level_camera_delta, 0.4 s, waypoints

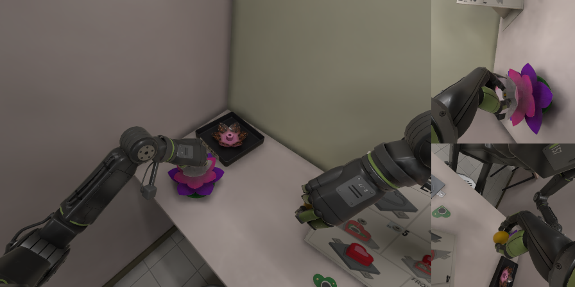R 199 398 183, -2 92 40, -82 21 -54, 28, tips 15 26 124, 24 69 125, 6 69 126, -10 43 56, -22 41 51. L -62 527 381, 0 89 46, -100 1 -2, 11, tips 15 -27 124, 16 -63 125, 7 -45 63, -10 -43 56, -22 -42 51. Base. Head 7 49. Camera 1417, 0 75 66, 100 0 0

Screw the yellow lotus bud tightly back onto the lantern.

R500500500500500500485t501510497i499492498m500495499r500500500l501499501 L500507500500499499489t503482495i502516494m500500500r500500500l501501501 B500500500
